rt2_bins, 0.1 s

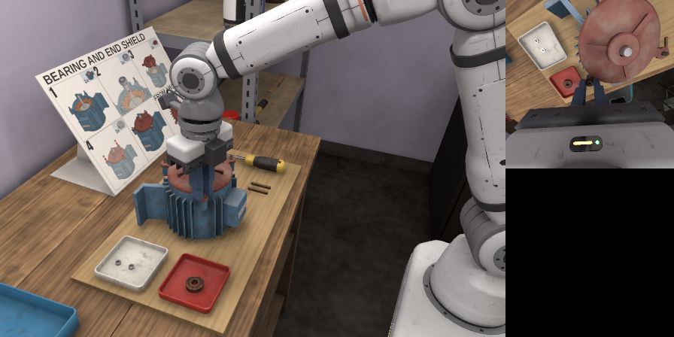R 548 150 153, -1 0 -100, -20 -98 0, 14. Camera 227 622 602, 35 -74 -57, -89 -46 5

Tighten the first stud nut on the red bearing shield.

0 128 128 128 129 128 173 222
